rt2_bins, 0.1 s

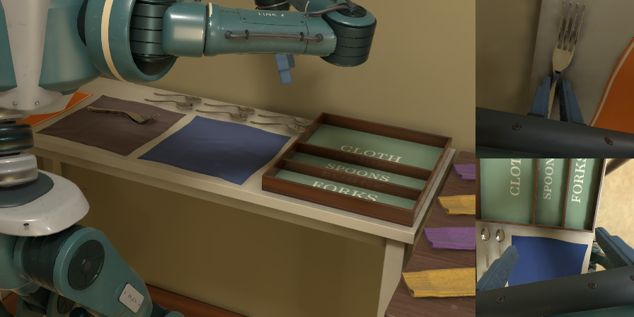R 418 -306 213, 0 -27 -96, -94 -34 10, 110. L 603 449 18, 25 1 -97, -97 -1 -25, 14. Base. Camera -829 -823 719, 79 40 -46, 45 -89 1

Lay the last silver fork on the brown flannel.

0 128 128 128 128 128 128 0 128 128 128 128 128 128 255 128 128 128
